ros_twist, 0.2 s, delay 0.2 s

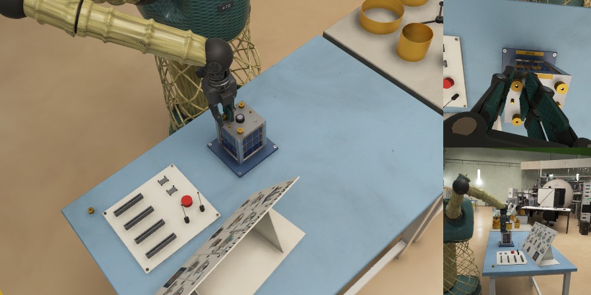R 590 -233 1046, -1 0 -100, 4 100 0, 21. Base. Camera 1339 -561 2056, -53 22 -82, 49 87 -8

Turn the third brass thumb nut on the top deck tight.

twist: {linear: {x: 0.000, y: 0.000, z: 0.000}, angular: {x: 0.00, y: 0.00, z: 0.00}}
gripper: {position: 0.000}
cmd_vel: {linear: {x: 0.000, y: 0.000}, angular: {z: 0.00}}
